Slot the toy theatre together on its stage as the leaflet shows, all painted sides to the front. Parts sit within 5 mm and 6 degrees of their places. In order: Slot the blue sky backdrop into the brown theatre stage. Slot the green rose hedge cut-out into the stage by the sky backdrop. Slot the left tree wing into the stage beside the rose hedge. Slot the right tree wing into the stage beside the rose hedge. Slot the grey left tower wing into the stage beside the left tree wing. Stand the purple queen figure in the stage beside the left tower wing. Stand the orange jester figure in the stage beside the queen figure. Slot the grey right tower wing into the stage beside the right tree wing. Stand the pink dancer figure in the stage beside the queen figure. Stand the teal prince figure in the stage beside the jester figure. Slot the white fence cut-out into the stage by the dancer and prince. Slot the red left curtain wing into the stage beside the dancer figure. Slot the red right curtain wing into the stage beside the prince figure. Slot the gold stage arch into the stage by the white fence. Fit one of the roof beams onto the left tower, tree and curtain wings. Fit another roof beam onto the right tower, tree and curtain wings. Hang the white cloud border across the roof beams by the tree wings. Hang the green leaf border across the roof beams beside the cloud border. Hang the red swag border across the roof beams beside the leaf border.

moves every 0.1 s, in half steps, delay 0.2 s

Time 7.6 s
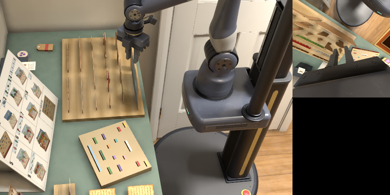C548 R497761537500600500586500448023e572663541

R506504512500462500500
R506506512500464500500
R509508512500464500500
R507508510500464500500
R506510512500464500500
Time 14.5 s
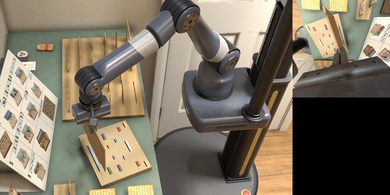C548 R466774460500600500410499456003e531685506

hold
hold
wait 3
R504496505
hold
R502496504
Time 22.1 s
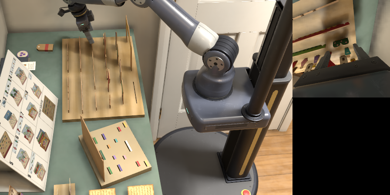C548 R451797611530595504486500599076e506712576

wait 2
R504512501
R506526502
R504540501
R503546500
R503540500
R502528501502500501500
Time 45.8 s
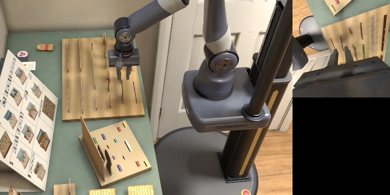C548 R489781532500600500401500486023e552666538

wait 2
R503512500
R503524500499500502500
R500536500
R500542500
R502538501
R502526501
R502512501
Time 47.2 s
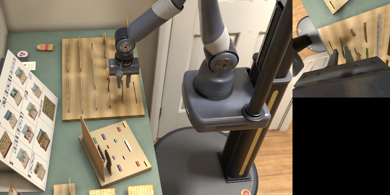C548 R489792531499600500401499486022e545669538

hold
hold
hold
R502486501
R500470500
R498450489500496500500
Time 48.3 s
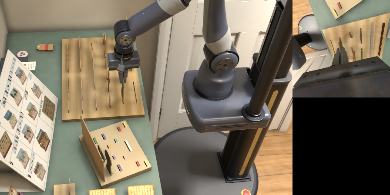C548 R489779526499600500405499469002e553666536

R493486465498432499500
R493488465500432500500
R492490464500432500500
R491492466500432500500
R489492467500434500500
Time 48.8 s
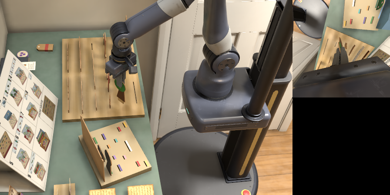C548 R487775516499600500437499422002e553666534

R489492467500432500500
R488494469500432500500
R488496469500432500500
R485496469498432499500
R484496468498432499500
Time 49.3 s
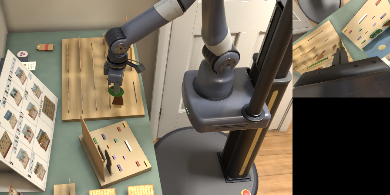C548 R484773507499600500497500400002e550668531

R483496470499432502500
R483496470499432502500
R484496471500434500500
R481498471500432500500
R481498471500432500500
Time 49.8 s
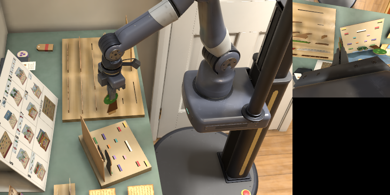C548 R479772497499600499563500423002e545670526

R481500471500432500500
R479502472499430502500
R479504472499430502500
R481504471500432500500
R481506471500432500500
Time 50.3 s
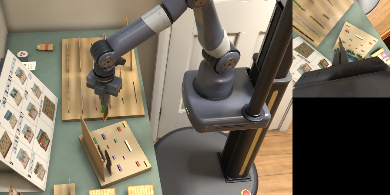C548 R474773489499600500596500471002e541673522

R480512470499432502500
R478518469499436502500
R480536470500454500500
R482552474500474500500
R489550484
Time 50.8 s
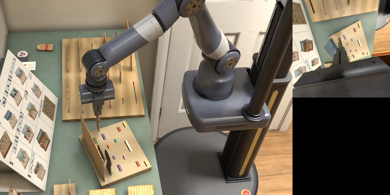C548 R468776481499600499594501533002e535678517

R498536496
R502518501499500502500
hold
hold
hold
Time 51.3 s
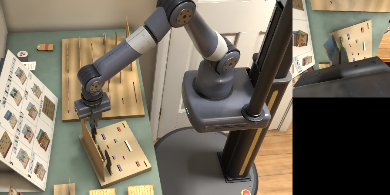C548 R465787477499600499590501544002e529683513

hold
hold
hold
R502498504
hold
hold
R502498501
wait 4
R502500504500500500505
R502502504
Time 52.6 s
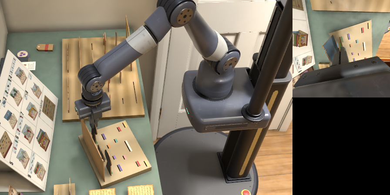C548 R466786477499600499590501544002e529683513

R502506504
R500510503
R500512503
R502514501
R502514501
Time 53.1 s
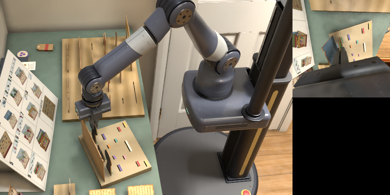C548 R466789477499600499590501544003e528684513

R502512501
hold
hold
hold
R502498501500500500514
R502496501
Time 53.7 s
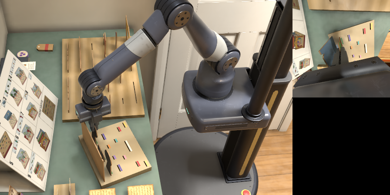C548 R466792477499600499590501544003e527685512

hold
R500494503
R500478503
R502458507500500500506
R508438526
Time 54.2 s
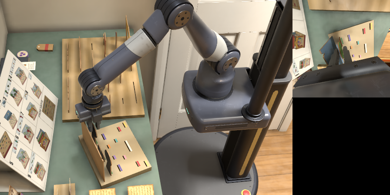C548 R466790477499600499590501544017e528684512

R513428549500502500500
R519436576500506500500
R526452593500510500500
R527466605500512500500
R529476609500514500500
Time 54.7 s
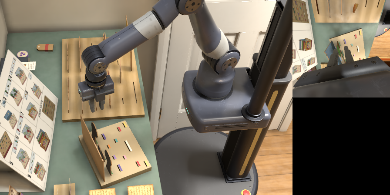C548 R469774493499600499592501540023e538674523

R528484607501514498500
R528488607501514498500
R526490609500514500500
R528492610500514500500
R529498609503514500500
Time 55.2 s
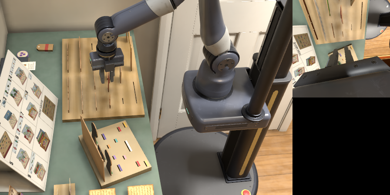C548 R476769522499600499596501528023e548668536

R528502610503514500500
R526508609500514500500
R526518603500512500500
R521532585
R517544565503504500500
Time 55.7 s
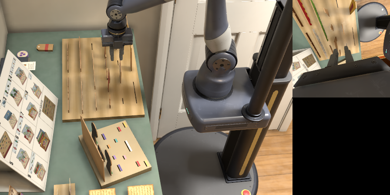C548 R483771552499600499599501515023e554666544

R509544534
R503538512
R500522500
hold
hold
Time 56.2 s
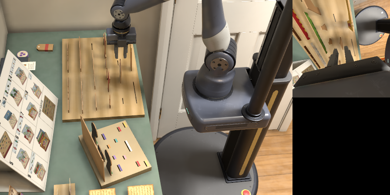C548 R485781561499600500599501513023e549668548

hold
hold
hold
R500500500
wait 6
R502512501
R500526503
R500540503
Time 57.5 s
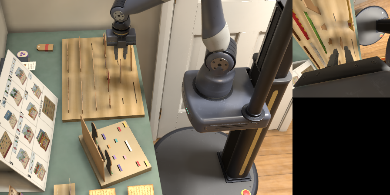C548 R485782560499600500599501513023e548668548

R502548501
R502540501
R500528500
R501514498
hold
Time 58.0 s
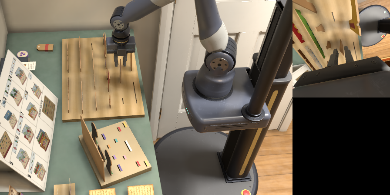C548 R485792561499600500599501513023e542671549

hold
R502498501500498500478
hold
hold
hold
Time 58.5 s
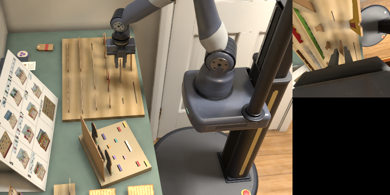C548 R485793561499600500599501514015e540671549

hold
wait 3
R500486500
R501470498
R502452484500502500500
R503442462500508500500
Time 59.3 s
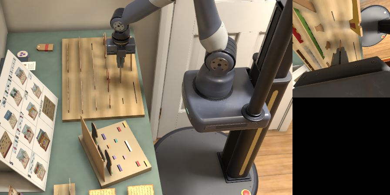C548 R485791561499600500599501514002e543670549

R504446438500526500500
R507458420498546499500
R507470416498558499500
R506478415500566500500
R505484416499568502500
